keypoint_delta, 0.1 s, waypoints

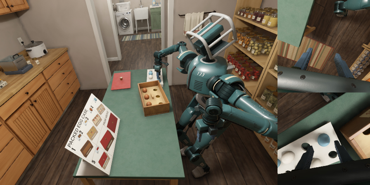R 114 735 1266, 0 100 0, -32 0 -95, 56. L 268 660 482, 0 100 0, 99 0 14, 60. Base. Camera 839, -6 58 81, 99 10 0

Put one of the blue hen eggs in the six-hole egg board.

R498546502500500500500500500 L500500501 B499500500
